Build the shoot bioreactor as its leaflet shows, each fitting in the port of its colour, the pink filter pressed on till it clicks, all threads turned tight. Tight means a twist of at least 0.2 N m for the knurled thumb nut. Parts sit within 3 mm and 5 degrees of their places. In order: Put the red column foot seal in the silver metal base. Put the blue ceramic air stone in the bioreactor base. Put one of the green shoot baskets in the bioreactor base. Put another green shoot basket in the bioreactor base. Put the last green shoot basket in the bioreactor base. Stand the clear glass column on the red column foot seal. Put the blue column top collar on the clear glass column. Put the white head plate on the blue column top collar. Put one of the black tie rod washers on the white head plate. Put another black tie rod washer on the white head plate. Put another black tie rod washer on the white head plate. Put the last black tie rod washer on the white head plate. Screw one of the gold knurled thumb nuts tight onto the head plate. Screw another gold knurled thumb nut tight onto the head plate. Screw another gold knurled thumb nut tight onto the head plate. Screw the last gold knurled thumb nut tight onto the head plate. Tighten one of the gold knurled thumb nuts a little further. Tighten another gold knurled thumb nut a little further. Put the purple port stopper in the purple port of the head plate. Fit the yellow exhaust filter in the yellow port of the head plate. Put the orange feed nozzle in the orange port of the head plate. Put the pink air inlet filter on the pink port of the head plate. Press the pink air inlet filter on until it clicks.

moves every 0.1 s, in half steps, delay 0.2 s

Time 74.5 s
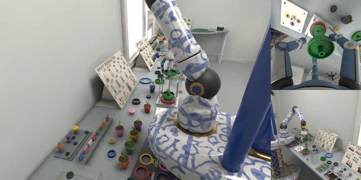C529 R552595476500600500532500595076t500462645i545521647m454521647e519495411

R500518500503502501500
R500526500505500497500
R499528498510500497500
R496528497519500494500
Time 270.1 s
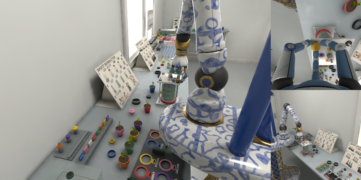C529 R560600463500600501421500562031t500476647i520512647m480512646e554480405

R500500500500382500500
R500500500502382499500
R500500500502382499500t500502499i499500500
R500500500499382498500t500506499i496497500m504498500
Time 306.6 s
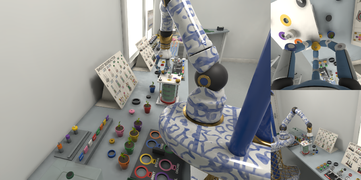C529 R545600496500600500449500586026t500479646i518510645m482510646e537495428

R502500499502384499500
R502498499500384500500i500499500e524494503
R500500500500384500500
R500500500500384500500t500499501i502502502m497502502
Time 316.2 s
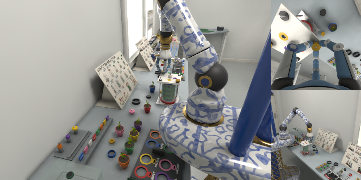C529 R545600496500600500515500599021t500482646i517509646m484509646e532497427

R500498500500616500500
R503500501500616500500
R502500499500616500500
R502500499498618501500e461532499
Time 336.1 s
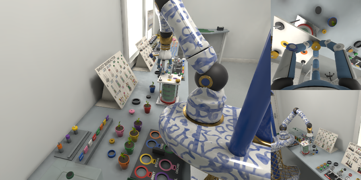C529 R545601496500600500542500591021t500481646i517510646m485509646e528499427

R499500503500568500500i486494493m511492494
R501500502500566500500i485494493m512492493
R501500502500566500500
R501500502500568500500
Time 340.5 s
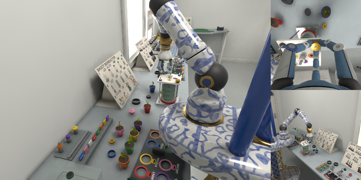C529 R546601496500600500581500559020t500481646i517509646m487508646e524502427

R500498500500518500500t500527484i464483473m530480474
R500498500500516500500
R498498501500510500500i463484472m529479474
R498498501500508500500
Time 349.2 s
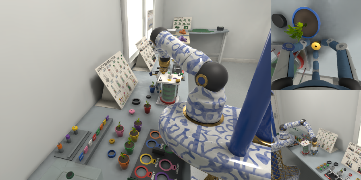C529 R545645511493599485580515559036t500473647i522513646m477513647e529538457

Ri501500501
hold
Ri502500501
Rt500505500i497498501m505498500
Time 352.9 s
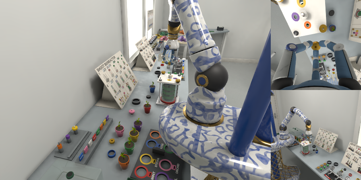C529 R556587501497600499444499583021t500481646i516509646m485509646e544493429

R521496480507422496500
R519496481506420494500
R519498481506420494500
R519498481508422493500
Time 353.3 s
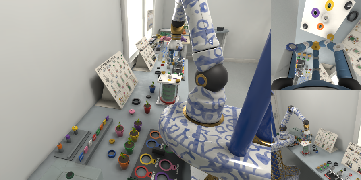C529 R560586497499600503408497539021t500481646i516509646m485509646e550488424

R519498481508422493500
R520500482505420493500
R520500482504420491500
R519500481504422491500
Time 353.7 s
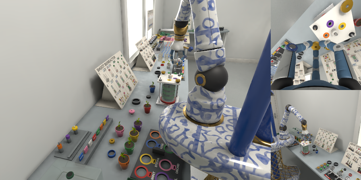C529 R564586493500600508401501483021t500481646i516509646m485509646e556485418

R519502481506424490500
R517508482504428491500
R513516486502444492500
R510522493502464495500
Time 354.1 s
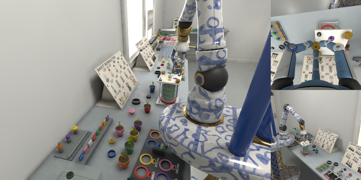C529 R568587489501599512430509429021t500481646i516509646m485509646e561482413

R504516495501482497500
Rm514491492
hold
hold
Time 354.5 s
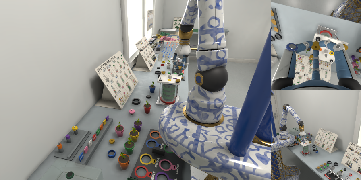C529 R569590488502599513444511418021t500481646i516509646m485509646e562482413

R500512500502500504500
R499524498504500507500
R499524498
R497516499
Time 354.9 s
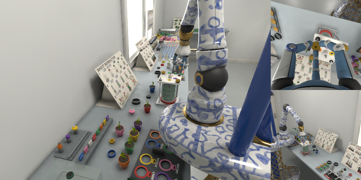C529 R569593488499599514443511418021t500481646i516509646m484509646e562482414

R497510499
R500508500e492502507
Re493502504
hold
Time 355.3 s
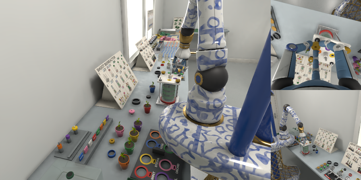C529 R569595487499599514443511418021t500481646i516509646m484509646e561483416

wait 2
R500500500
R499504498499500503500
R499506498
R500506500
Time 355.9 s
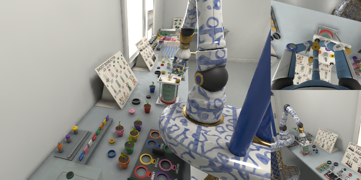C529 R569596487498599514443511418021t500481646i516509646m484509646e561483416

R500506500
R500506500
R500506500
R500506500
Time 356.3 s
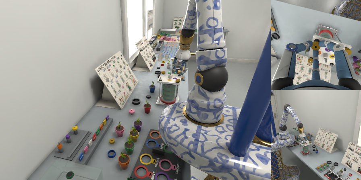C529 R569597487497599514443510418021t500481646i516509646m484509646e561483417

R500506500
R500506500
R500506500m515492492
R500506500
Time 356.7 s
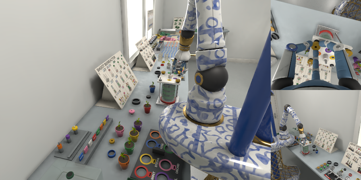C529 R569598487497599514443510418021t500481646i516509646m484509646e561484418

R500506500
hold
hold
hold
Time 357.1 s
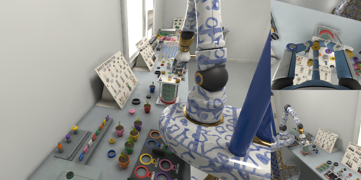C529 R569600487497599514443510418021t500481646i516509645m484509646e561484419

Rt500507498i492496497m508496497
Rt500501500i499500500m501500500
Rt500499500i501500500m499500500
Rt500499500i501501500m499501500
Rt500498499i502501499m499501499
Rt500497499m498501499
Rt500495500i505503501m495503500
hold
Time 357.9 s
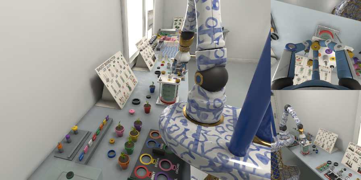C529 R569600487497599514443510418026t500478646i518510645m482510646e561484419

hold
hold
R500500500496500500500m499501500
R500500500487500498500
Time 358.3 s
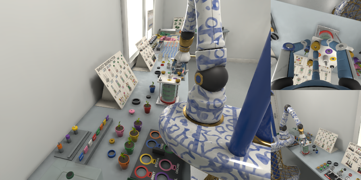C529 R569600487497599514443510418036t500474647i522513646m478512647e561484419

R499500503483500498500
R499500503480500497500
R501500502485502497500
hold
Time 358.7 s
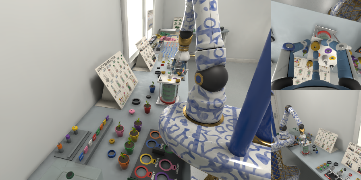C529 R569600487498600505443503418036t500474647i522513646m477513647e560485421

hold
hold
hold
R501500502t500503500i498499500m502499500
Rt500505500i496498500m504498500
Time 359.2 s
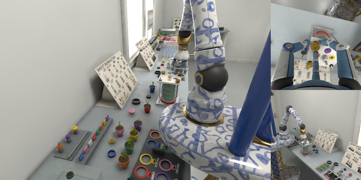C529 R569600487500600500442500418036t500474647i522513646m477513647e559487424

Rt500505500m504498500
Rt500505500i496498500m504498500
Rt500505500i496498500m504498500
Rt500505500i496498500m504498500
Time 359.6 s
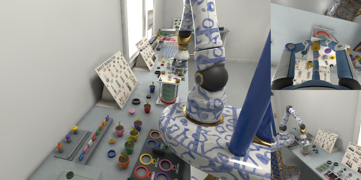C529 R569600487500600500442500418027t500479647i519511646m481511647e559487425

Rt500500499i496498500m504497500
Rt500503499i498499499m503498499
Rt500508497i493496497m508495496
Rt500512495i489493494m512493493
Rt500513494i487492493m514492492
hold
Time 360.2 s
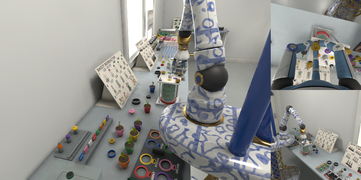C529 R569600488500600500442500418022t500481647i516509647m483510647e559487425

hold
R500500500498548501500
R500500500498594501500
R500500500500616500500
R500500500500618500500
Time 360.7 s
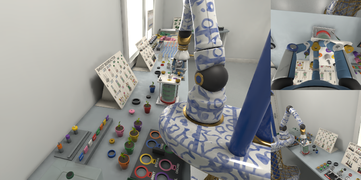C529 R569600488499600500420499441021t500482647i516509646m484510646e557487425

R500500500498620501500e465508503
R498500501498620501500
R498500501497620499500t500511495i486493493m512490493
R500500500499620498500
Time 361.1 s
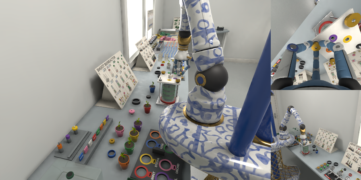C529 R569600488499600500402499522021t500482646i516508646m484510646e551489425

R501500502499620498500
R501500502500618500500
R501500502498618501500e463516507
R501500502498620501500
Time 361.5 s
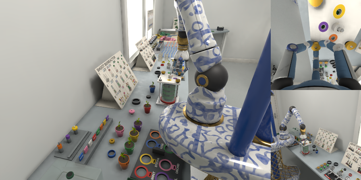C529 R569600488500600500452500588021t500482647i516509646m484510646e545491426

R501500502500620500500
R501500502500618500500e457522505
R500500500500618500500
R500500500497620499500
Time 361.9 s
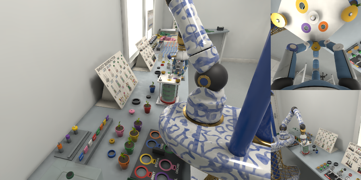C529 R569600488499600500525500597021t500482647i516509646m484509646e539494427

R500500500498620501500e453532510
R501500502500620500500
R500500500499618498500
R500500500497618499500
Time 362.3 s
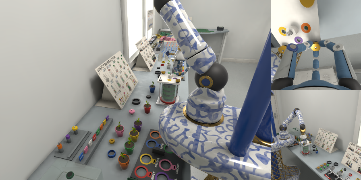C529 R569600488499600500594501534021t500482647i516509646m484509646e527501429

R500500500498618501500e460540510
R502500499500620500500
R500500500499620498500
R500500500497620499500e467544511
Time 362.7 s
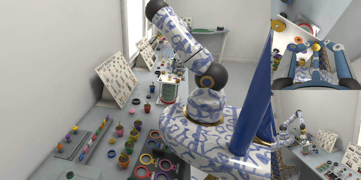C529 R569600488499600500588501452021t500482647i516509646m484509646e519509431

R499500498498618501500
R499500498500610500500e473542510
R499500498500572500500
hold
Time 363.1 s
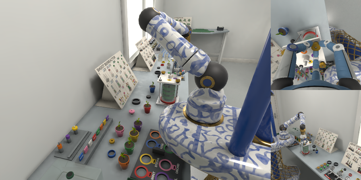C529 R570600488499600500523500403021t500482647i516509646m484509646e513518433

Rm511491494
R500500500500500500500
Rt500510496i487494494m510492495
Rt500511495i486493493m511491494
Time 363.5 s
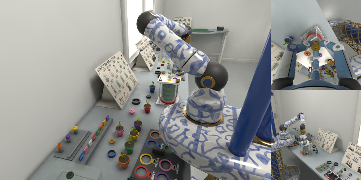C529 R570600488500600500510500401021t500482647i516509646m484509646e512519433

Rt500508497i491496495m507494496
Rt500503499i497498499m503498499
Rt500499500i501500500m500501500
Rt500499500i501500500m499501500
Rt500498500i501501500m498501500
Rt500498500i502501500m498501500
Rt500497500i503502500m497501500
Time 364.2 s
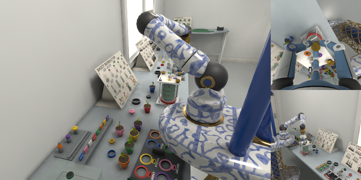C529 R569600488500600500510500401026t500479647i518510647m482511647e512519433

Rm499500500
Rm499500500
hold
R500500500500492500500
R500500500500454500500
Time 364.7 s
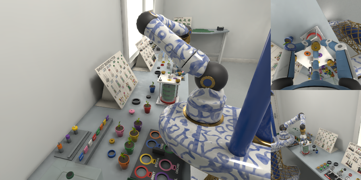C529 R569600488500600500510500401031t500477647i521511647m480511647e512519433

R500498500500410500500
R499498498500386500500e527460490
R500498500500382500500
R500500500502382499500
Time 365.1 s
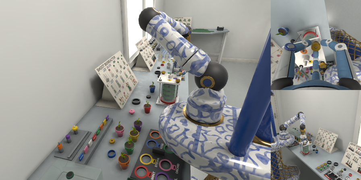C529 R569600488500600500559500419031t500477647i521512647m480511647e515513432

R501500502503382501500e533460489
R502498499501382502500
R500498500500382500500
R500498500502382499500
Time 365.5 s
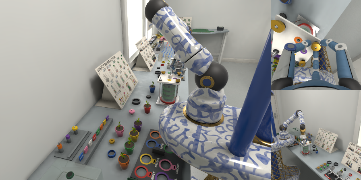C529 R569600488499600500600501491031t500477647i521512647m480511647e523505430

R500498500502382499500e540468490
R500500500501384502500
R500500500501384502500
R500498500502382499500
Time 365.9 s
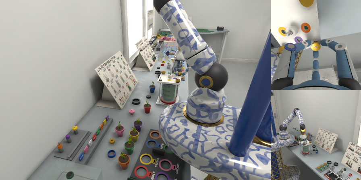C529 R569600488500600500573500569031t500477647i521512647m480511647e531498428

R500498500502382499500e537478493
R500500500500382500500
R500500500500382500500m500501500
R500500500500382500500
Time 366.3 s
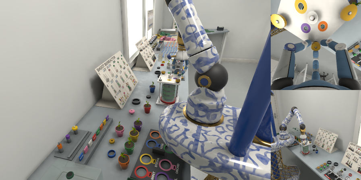C529 R569600488500600500496500600031t500477647i521512647m480511647e540493427

R500500500500382500500
R500500500500384500500
R500498500503384501500e528490496
R499498498503382501500
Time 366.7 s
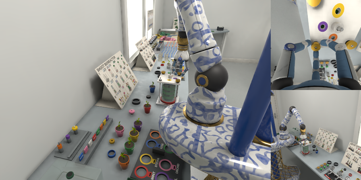C529 R569600488500600499429500571031t500477647i521512647m480512647e546490426

R499500498500382500500
R502500499500382500500
R502500499500382500500t500504500i497499500m502498500
R499500498503382501500t500506500i496498500m504497500
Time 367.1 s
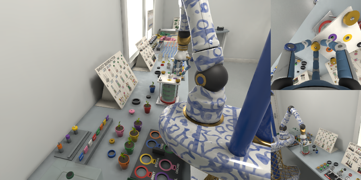C529 R569600487500600500400500494031t500477647i521512647m480512647e552488425

R499500498503398501500t500506500i496498500m504497500
R500498500500476500500t500501499i496497500m505497500
R500500500498562501500i496497500m501500500
R498500501498610501500i495497500m501500499e470506503
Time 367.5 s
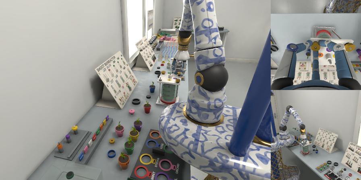C529 R569600487499600500427500431024t500480648i517510647m482510648e558487425

R500500500499618498500t500507498i495499497m505496497
R498500501499618498500t500511496i490496494m511491494
R499500503500618500500t500514495i486494492m515489492
R501500502498618501500
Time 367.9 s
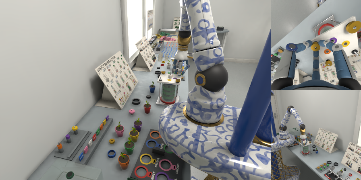C529 R569600487500600500400500494023t500481647i516508647m483511647e554488425

R500500500498618501500i485494493
R500500500500618500500e463512504
R501500502499618498500m513489493
R501500502497618499500
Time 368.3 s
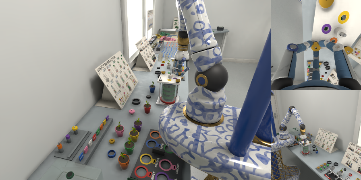C529 R569600487499600500438500578021t500482647i516508646m484510647e546490426

R501500502498618501500
R501500502500618500500e459520504
R500500500500618500500
R500500500500618500500
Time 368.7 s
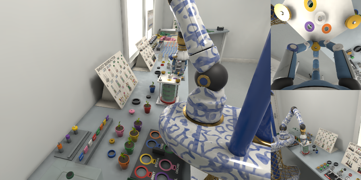C529 R569600488499600500507500600021t500482647i516509646m484510647e540493427

R502500499498618501500e455530509
R502500499498618501500
R502500499499618498500
R502500499499618498500
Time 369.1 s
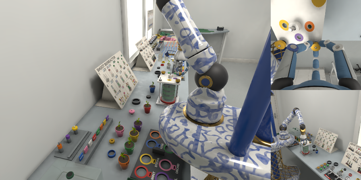C529 R569600488499600500585501552021t500482647i516509647m483510647e529500429

R501500497498618501500e457540509
R501500497498618501500
R501502497497618499500
R499502498499618498500
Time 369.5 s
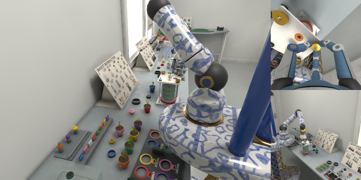C529 R569600488499600500595501470021t500482647i516509647m483510647e520508430

R498502496500618500500e465544510
R498502496498618501500
R498502496498610501500
R498502496498572501500
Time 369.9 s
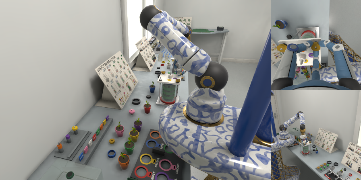C529 R570600488500600500541500409021t500482647i516509647m484510647e514516433

hold
hold
hold
R500500500500500500500i485494492m512489493
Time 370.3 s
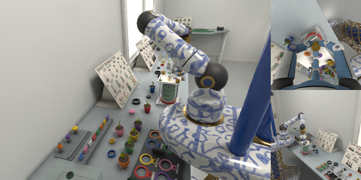C529 R570600488499600500510500400021t500482647i516508647m484509647e512519433

hold
hold
hold
R500500500500500500500
hold
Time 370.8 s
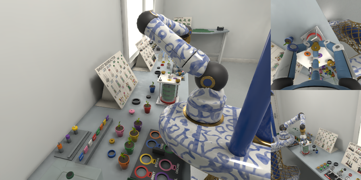C529 R570600488499600500509501400021t500482647i515509646m483509647e512519433

hold
hold
Rt500509496i490495495m510493495
Rt500502499i497498499m503498499
Rt500499500i501500500m499500500
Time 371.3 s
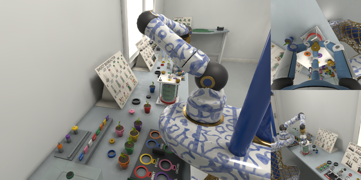C529 R570600488499600501509501400024t500480647i516510647m481510648e512519433

Rt500499500i501501500m499500500
Rt500498500i501501500m499501500
Rt500498500i502501500m498501500
Rt500496500i504502500m497502500
Rm498502499
Rt500498499i502501500
Rm500501499
R500500500500488500500
